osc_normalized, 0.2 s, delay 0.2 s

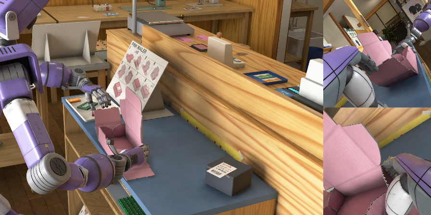R 474 -112 841, 8 95 -31, 100 -9 0, 96, tips -11 -17 114, 22 119 116, 4 112 125, -14 113 120. L 479 235 878, 16 -61 -78, -19 75 -63, 77, tips 15 -3 125, 21 -95 126, 4 -96 125, -12 -96 122. Base. Camera -124 -1613 1670, 41 83 -37, 90 -43 3

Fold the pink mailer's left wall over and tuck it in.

[0.000, 0.000, 0.000, 0.000, 0.000, 0.000, -1.00, 0.000, 0.000, 0.000, 0.000, 0.000, 0.000, 0.000, 0.000, 0.000, 0.000, 0.000, 0.000, -0.005, -0.196, 0.036, -0.041, -0.009, -0.046, -0.30, 0.001, -0.023, 0.002, 0.000, 0.009, 0.000, 0.000, 0.000, 0.000, 0.000, 0.011, 0.000, 0.000, 0.000, 0.000]
